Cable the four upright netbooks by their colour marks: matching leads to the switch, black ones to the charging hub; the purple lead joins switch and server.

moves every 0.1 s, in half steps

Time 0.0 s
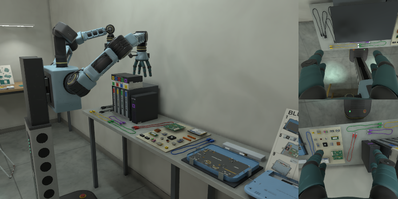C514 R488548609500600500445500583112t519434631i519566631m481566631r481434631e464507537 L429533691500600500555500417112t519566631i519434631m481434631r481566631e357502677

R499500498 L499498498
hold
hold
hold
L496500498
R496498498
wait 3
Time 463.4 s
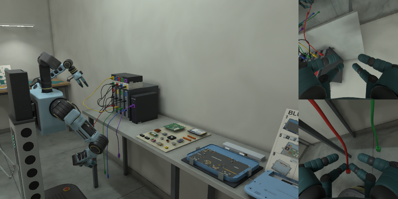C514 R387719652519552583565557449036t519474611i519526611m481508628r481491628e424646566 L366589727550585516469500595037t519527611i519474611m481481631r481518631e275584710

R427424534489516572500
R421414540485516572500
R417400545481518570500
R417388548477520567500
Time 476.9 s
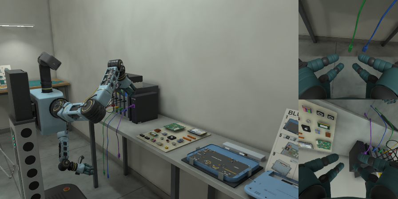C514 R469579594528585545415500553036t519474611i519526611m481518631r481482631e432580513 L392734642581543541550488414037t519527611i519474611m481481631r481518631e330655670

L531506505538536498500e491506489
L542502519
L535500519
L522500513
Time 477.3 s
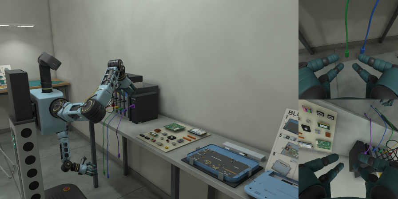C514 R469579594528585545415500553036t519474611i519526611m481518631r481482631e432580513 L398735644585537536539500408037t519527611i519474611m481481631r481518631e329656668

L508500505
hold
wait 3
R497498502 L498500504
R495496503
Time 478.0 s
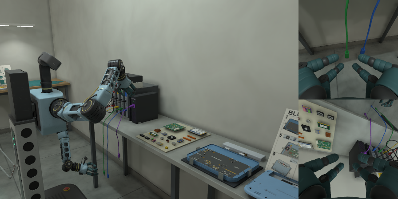C514 R469579594528585545415500553036t519474611i519526611m481518631r481482631e432580513 L399735644585538536539500408037t519527611i519474611m481481631r481518631e330656669

L498500504
hold
L498500501
hold
hold
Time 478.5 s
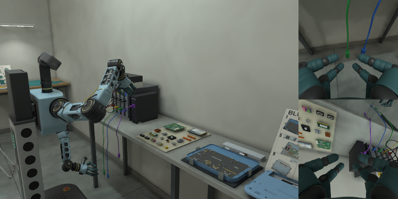C514 R468579594528585545415500553036t519474611i519526611m481518631r481482631e432579514 L399735645585538536539500408037t519527611i519474611m481481631r481518631e330656669

L519498512503500498500
L538496521506498494500
L550496526
L548496522
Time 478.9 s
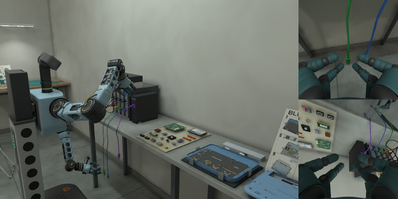C514 R468579594528585545415500553036t519474611i519526611m481518631r481482631e432579514 L405735648586535538540501408037t519527611i519474611m481481631r481518631e332655667

L543496521501500497500
L538498517
L526498512
hold
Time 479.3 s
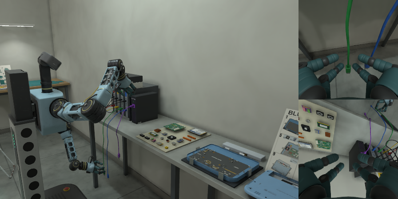C514 R468579594528585545415500553036t519474611i519526611m481518631r481482631e432579514 L411734651586534538540501408037t519527611i519474611m481481631r481518631e335655666

hold
hold
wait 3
Lm500517496r500484496
Lm500521492r500480492
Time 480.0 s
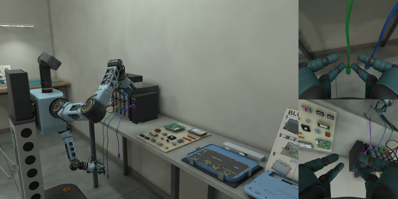C514 R468579594528585545415500553036t519474611i519526611m481518631r481482631e432579514 L411734651586534538540501408037t519527611i519474611m481489630r481511630e335655666

Lm500520491r500480491
Lm500519489r500481489
Lm500519489r500481489
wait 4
L479488492
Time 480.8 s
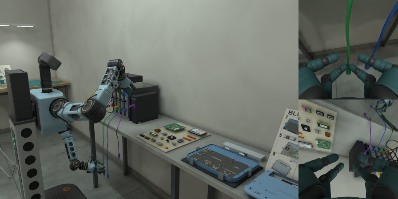C514 R468579594528585545415500553036t519474611i519526611m481518631r481482631e432579514 L411734651586534538540501408037t519527611i519474611m481492629r481509629e335655666

L459478482498500501500
L453474484484504505500
L462472490469508511500
L472460496451510520500
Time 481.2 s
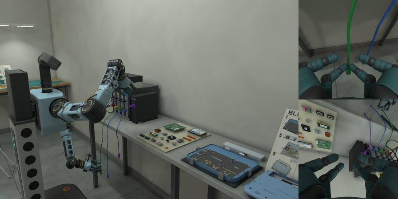C514 R468579594528585545415500553036t519474611i519526611m481518631r481482631e432579514 L405731649586537535539498408037t519527611i519474611m481492629r481509629e331653675

L480442498441510526500e482438625
L482412497436506534500
L483386491437502538500
L482360485443498541500
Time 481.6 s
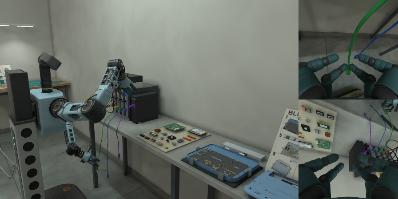C514 R468579594528585545415500553036t519474611i519526611m481518631r481482631e432579513 L401719648577562513539471412037t519527611i519474611m481492629r481509629e328642695

L480346479449496540500
L478338476458492539500
L477336474464488538500
L475338473470486536500
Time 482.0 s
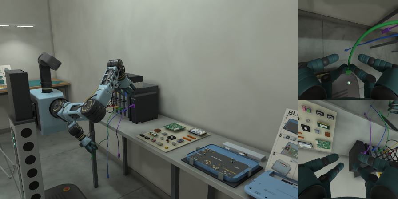C514 R468579594528585545415500553036t519474611i519526611m481518631r481482631e432580513 L398694644561580498551459424037t519527611i519474611m481492629r481509629e328626708

L475340473477484535500
L473340474481482535500
L473340474485480533500
L471340475488478531500
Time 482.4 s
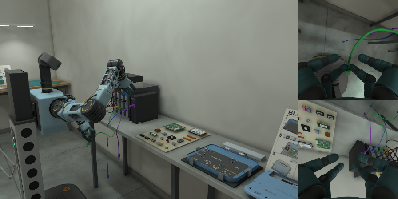C514 R468579594528585545415500553036t519474611i519526611m481518631r481482631e432580513 L394671640547588493564461434037t519527611i519474611m481492629r481509629e334614712

L471342475490476527500
L471342475494472525500
L474342476496470524500
L475340478498466524500e570406470
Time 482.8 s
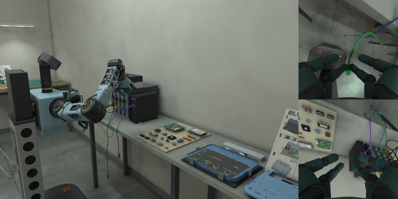C514 R468579594528585545415500553036t519474611i519526611m481518631r481482631e432579513 L389641636532594495580470448037t519527611i519474611m481492629r481509629e344603709

L475340478497462523500e553368468
L476340479501458521500e534338463
L477338481501452518500e509324460
L482338485503446517500e486324450
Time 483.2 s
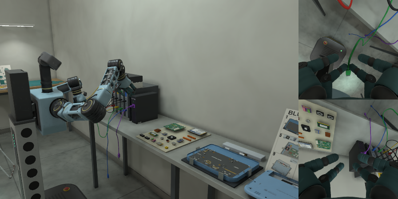C514 R468579594528585545415500553036t519474611i519526611m481518631r481482631e432579513 L385615633522598501593480468037t519527611i519474611m481492629r481509629e351579704

L486338488504438514500e466330443
L493344492504432511500e454344434
L501352497504428507500e452368431
L508368502507426503500e451390429
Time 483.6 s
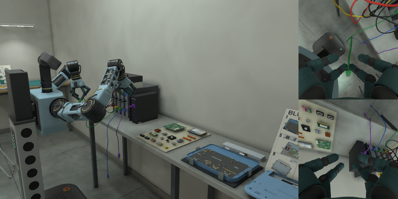C514 R468579594528585545415500553036t519474611i519526611m481518631r481482631e432579513 L384589632512599510599487504037t519527611i519474611m481492629r481509629e345552694

L517386509506424499500e455410429
L524404513507424496500e468432435
L532418518505424492500e481452441
L538432521504424488500e494466448
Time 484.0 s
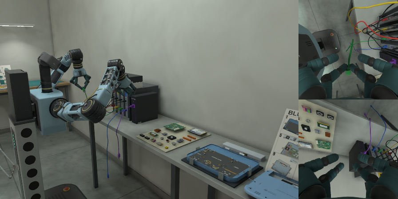C514 R468579594528585545415500553036t519474611i519526611m481518631r481482631e432579513 L388572634507598518588486545037t519527611i519474611m481492629r481509629e339539683

L543444525503424486500e500476453
L550456529502426485500e505482457
L553466531501426483500
L559476532502426480500
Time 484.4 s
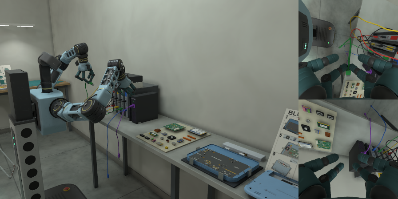C514 R468579594528585545415500553036t519474611i519526611m481518631r481482631e432579514 L396564639505597522559479578037t519527611i519474611m481492629r481509629e340536675

L562482533501428478500
L563490535499428475500e516498469
L564496534498430473500
L565500535499430471500
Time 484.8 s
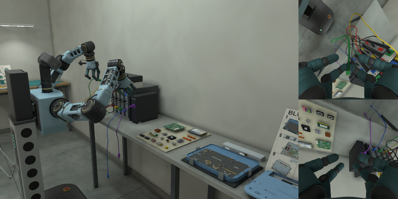C514 R468579594528585545415500553036t519474611i519526611m481518631r481482631e432579514 L407561645508597524518475595037t519527611i519474611m481492629r481509629e343536670

L564506534498432469500
L563510532497432467500
L561512531496432465500e515506486
L556516527495434464500e509502488
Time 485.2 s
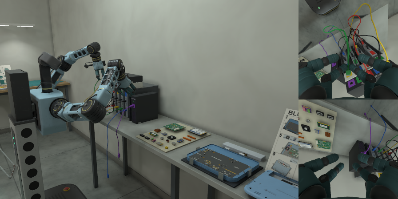C514 R468579594528585545415500553036t519474611i519526611m481518631r481482631e432579514 L419563650514595527475477594037t519527611i519474611m481492629r481509629e346537667

L551516523495436464500
L547520523495448468500
L546522526496462474500
L546526533497478483500
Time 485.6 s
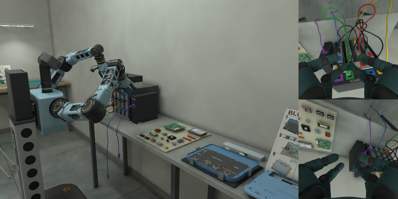C514 R468579594528585545415500553036t519474611i519526611m481518631r481482631e432579514 L428566654522593530443487581037t519527611i519474611m481492629r481509629e348538666

L544526534499490491500
L530518526
hold
L503502505
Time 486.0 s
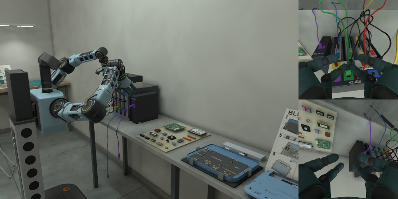C514 R469579594528585545415500553036t519474611i519526611m481518631r481482631e432579514 L434569659524592531439490578037t519527611i519474611m481492629r481509629e351541667

hold
hold
hold
hold
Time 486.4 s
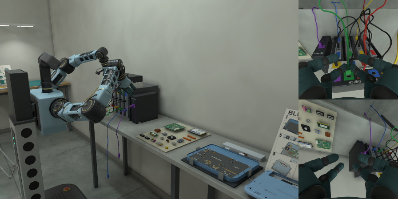C514 R468579594528585545415500553036t519474611i519526611m481518631r481482631e432579513 L434569659524592531439490579037t519527611i519474611m481492629r481509629e351541667

hold
L500498504499500503500
L504498511499502505500
L508500514
L510500513
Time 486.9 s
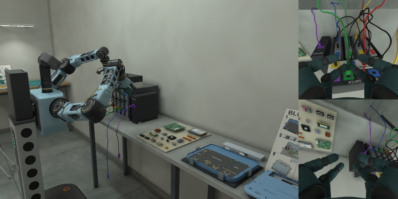C514 R468579594528585545415500553036t519474611i519526611m481518631r481482631e432579513 L435569660522593530440489579037t519527611i519474611m481492629r481509629e353542666

L510500513501500502500
L509498511
L509498511
L511500510
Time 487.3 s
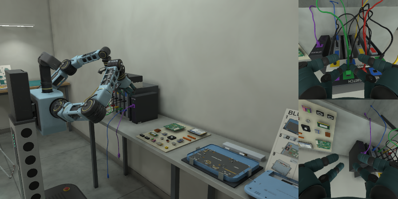C514 R468579594528585545415500553036t519474611i519526611m481518631r481482631e432579513 L437569662521593531440488579037t519527611i519474611m481492629r481509629e356544665

L511500510
L509498511
hold
L504500507
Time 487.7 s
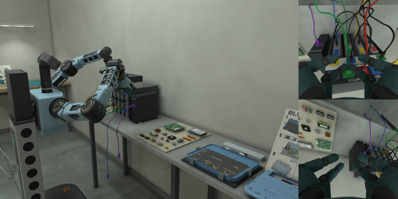C514 R468579594528585545415500553036t519474611i519526611m481518631r481482631e432579514 L439569663521593530440488579037t519527611i519474611m481492629r481509628e358545664

hold
hold
hold
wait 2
Le508508505
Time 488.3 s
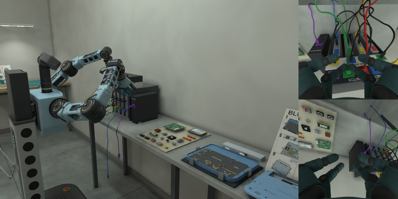C514 R468579594528585545415500553036t519474611i519526611m481518631r481482631e432579514 L439569664522593531440488579037t519527611i519474611m481492629r481509628e358546664

hold
L505502509
L510502513
L514502515
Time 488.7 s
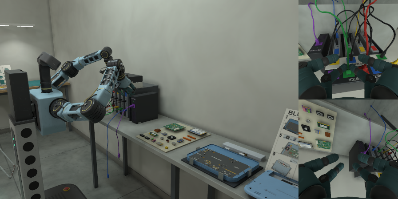C514 R468579594528585545415500553036t519474611i519526611m481518631r481482631e432579514 L440569664522593531440488579037t519527611i519474611m481492629r481509628e359547664

L516502516
L515504514
L516504516
L519504519
